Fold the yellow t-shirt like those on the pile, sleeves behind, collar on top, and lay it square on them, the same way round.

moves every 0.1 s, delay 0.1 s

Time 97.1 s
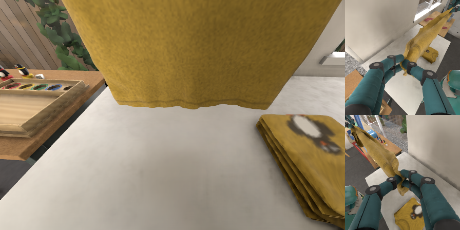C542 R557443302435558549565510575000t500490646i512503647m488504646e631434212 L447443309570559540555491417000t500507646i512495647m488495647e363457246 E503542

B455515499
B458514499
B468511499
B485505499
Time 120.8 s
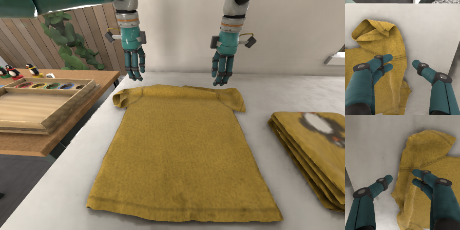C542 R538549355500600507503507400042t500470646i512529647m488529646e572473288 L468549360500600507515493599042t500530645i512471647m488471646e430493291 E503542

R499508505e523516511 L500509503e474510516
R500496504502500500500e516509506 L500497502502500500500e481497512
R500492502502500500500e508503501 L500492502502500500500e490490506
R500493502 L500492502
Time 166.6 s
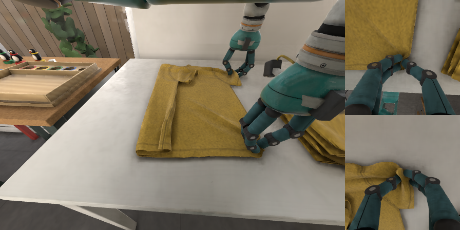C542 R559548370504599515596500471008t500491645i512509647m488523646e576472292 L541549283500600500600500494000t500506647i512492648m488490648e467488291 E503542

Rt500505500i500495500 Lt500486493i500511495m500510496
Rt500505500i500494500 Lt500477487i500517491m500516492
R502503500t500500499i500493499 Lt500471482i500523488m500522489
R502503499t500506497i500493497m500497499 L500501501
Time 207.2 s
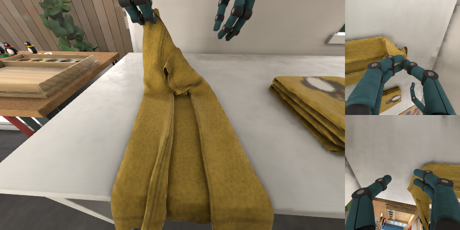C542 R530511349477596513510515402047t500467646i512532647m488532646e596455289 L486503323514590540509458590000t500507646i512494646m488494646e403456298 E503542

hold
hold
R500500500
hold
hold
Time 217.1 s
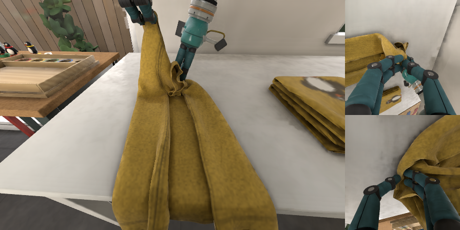C542 R503539338472596496474488404003t500489646i512510648m488509647e578471295 L486503323514590540509458590000t500507646i512494646m488494646e403456298 E503542

Rt500506500i500493499m500494500
Rt500506500i500497499m500495500
R501502501t500506500m500494500
R501501501t500505498i500494498m500496499
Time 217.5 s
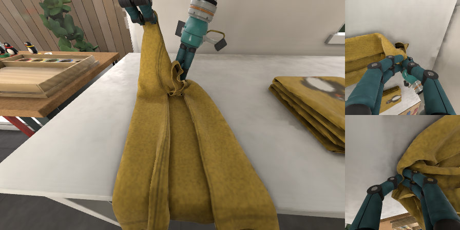C542 R503539338472596496474488404000t500492647i512509648m488505648e577471295 L486503323514590540509458590000t500507646i512494646m488494646e403456298 E503542

Rt500515492i500485494m500488494
Rt500524486i500478490m500481490
Rt500527483i500476488m500478488
R500502500
hold
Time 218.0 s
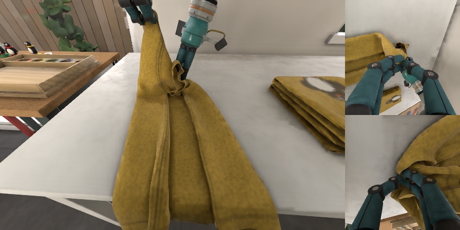C542 R503539338472596496474488404000t500494646i512506647m488504647e578471295 L486503323514590540509458590000t500507646i512494646m488494646e403456298 E503542

R500501500
hold
hold
R500502500
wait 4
R500501500
hold
hold
hold
R500502500
hold
hold
R502498501500502500500 L499502503499500500500
R505494502501505499500 L499504507498499500500
R508489503501508499500 L499505511496499499500
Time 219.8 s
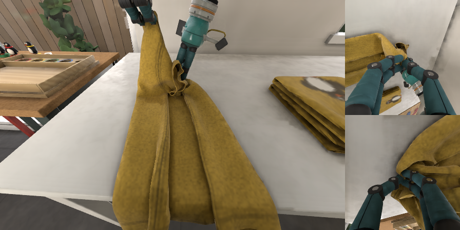C542 R504538338472596497470489405000t500494646i512506647m488503647e579470295 L486503324514591539509459591000t500507646i512494646m488494646e403456298 E503542

R510485504501510498500 L499507514495499498500
R511486504501512498500 L499508516495498498500
R511488504501513498500 L500508516496498499500
R512491504499513498500 L500507515496499500500
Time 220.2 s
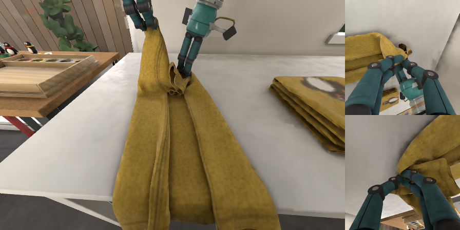C542 R508533340475597504454491412000t500494646i512506647m488503647e583465294 L486507330515593533506466594000t500507646i512494646m488494646e403459298 E503542

R512492504498513498500 L500507514496500500500
R512494503498513498500 L500508514497499500500
R511494503498513498500 L500508513497499500500
R512495504498513498500 L500507512497499500500
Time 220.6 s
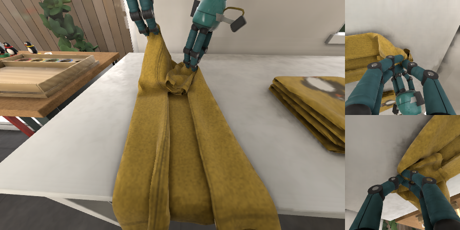C542 R514530342478597505438490423000t500495646i512506647m488503647e585462294 L486510336515595528505471596000t500507646i512494646m488494646e406460299 E503542

R512496504498513499500 L500506512497499499500
R512497503497513499500 L501507512497500499500
R512498503497513498500 L502506511497500500500
R510499503498511498500 L501505508497499500500
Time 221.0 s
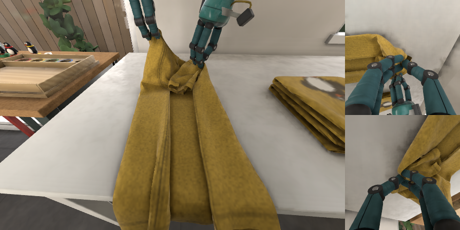C542 R519528343482598506423489437000t500495646i512506647m488503647e587461293 L486513341515596523504476597000t500507646i512494646m488494646e408462300 E503542

R507499501499508499500 L501503506
R503500500
R501500500
hold
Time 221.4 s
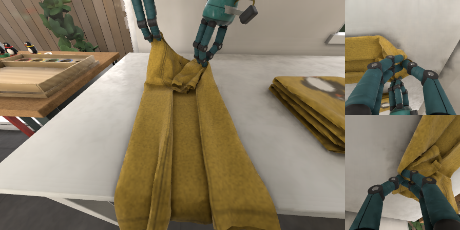C542 R521528343483598506419489442000t500495645i512506647m488503647e588460292 L487514343515596522504477597000t500507646i512494646m488494646e409463300 E503542

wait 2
R502500501500503499500 L500502503499500500500
R504500501499506499500 L499505506498500501500
R506501502499508499500 L500508509497501501500
R507501502499510499500 L500510512497501500500
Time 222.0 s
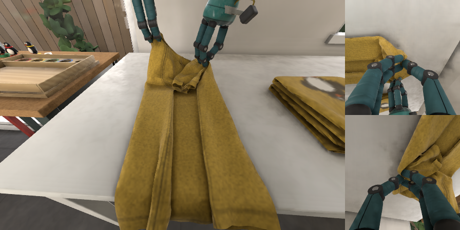C542 R522528344484599506416490447000t500495645i512506647m488503647e588460292 L487515344514597520504479598000t500507646i512494646m488494646e411463301 E503542

R507502503498512499500 L500511513497500500500
R507502503498512498500 L500511512497500500500
R506502503498512498500 L500511512497500500500
R505502503498512499500 L500512512498500500500
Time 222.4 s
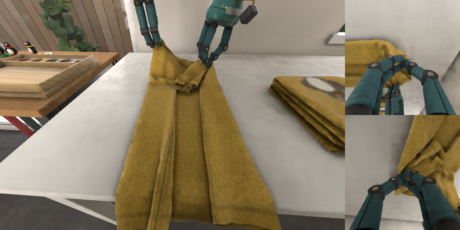C542 R525529345487599506408490462000t500495645i512506647m488502647e588460292 L487520350515598515505484599000t500507646i512494646m488494646e415466302 E503542

R505503504499512499500 L500512512498500500500
R505504504499511498500 L500513511497500500500
R504504504499510498500 L500513510497500501500
R503505504499509498500 L500513510498501501500
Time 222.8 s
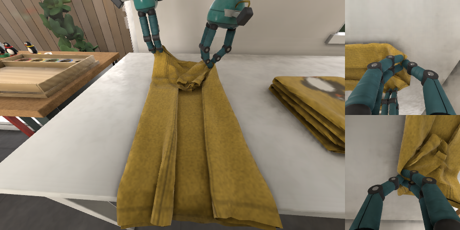C542 R527530347490599506403492479000t500495645i512506647m488502647e587460293 L487525354514598511505489599000t500507646i512494646m488494646e419468303 E503542

R503507504499508498500 L500513510498500500500
R503508504499507499500 L501513510497500500500
R503509504500507499500 L501513510
R502509504500507498500 L501513509498500500500
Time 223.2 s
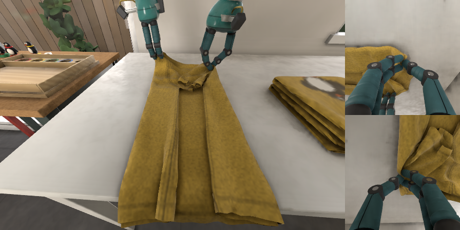C542 R529533348493600506401493491000t500495645i512506647m488502647e585462294 L487531359514599506505493600000t500507646i512494646m488494646e425471304 E503542

R501508504499506498500 L500511506498500500500
R501506503500504499500 L500508505
R501503501500502500500
L500501501500500500500
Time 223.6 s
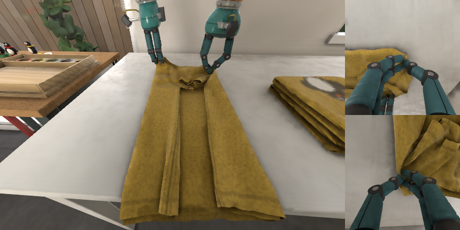C542 R529536350495600506400495498000t500495645i512506647m488502647e583463294 L487536361514599504506495600000t500507646i512494646m488494646e428472304 E503542

R500500500
L500500500
hold
R500501500
R500504500497500497500
